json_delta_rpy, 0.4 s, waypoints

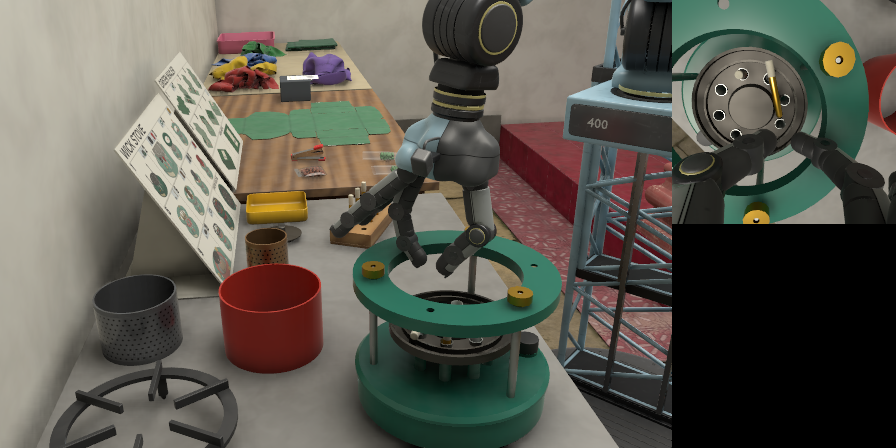R 687 -42 182, 11 -7 -99, 18 -98 9, 13, tips 0 -20 176, 30 120 161, 0 17 178, -30 120 161. Base. Camera 1301 381 540, -66 -64 -39, -68 73 -3

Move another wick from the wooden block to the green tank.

{"arm": {"position": {"x": -12.6, "y": -14.1, "z": 38.5}, "rotation": {"roll": 0.3, "pitch": 0.3, "yaw": 2.3}, "grip": 0.14, "thumb": {"thumb_x": 0.0, "thumb_y": -3.4, "thumb_z": -0.5}, "index": {"index_x": 0.0, "index_y": 6.0, "index_z": -5.6}, "middle": {"middle_x": 0.0, "middle_y": 3.5, "middle_z": -0.1}, "ring": {"ring_x": 0.0, "ring_y": 5.0, "ring_z": -4.0}}}
